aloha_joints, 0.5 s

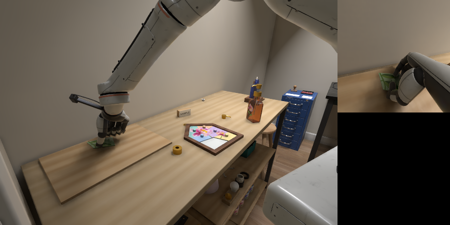R joints -36 52 82 -75 28 117, 731 410 17, 13 31 -94, 92 -40 0, 11, tips 25 43 154, 25 89 157, 9 62 105, -14 57 94, -30 55 84. Torso joints 525. Base. Camera 48 454 387, 83 -43 -36, -47 -88 -1
[-0.625, 0.914, 1.439, -1.307, 0.492, 2.049, 0.08, 0.025, 0.043, 0.154, 0.025, 0.089, 0.157, 0.009, 0.062, 0.105, -0.014, 0.057, 0.094, -0.030, 0.055, 0.084, 0.525, 0.000, 0.000, 0.000]

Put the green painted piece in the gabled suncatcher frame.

[-0.626, 0.932, 1.435, -1.347, 0.486, 2.097, 0.06, 0.025, 0.046, 0.155, 0.025, 0.087, 0.157, 0.009, 0.062, 0.105, -0.014, 0.057, 0.094, -0.030, 0.055, 0.084, 0.525, 0.000, 0.000, 0.000]
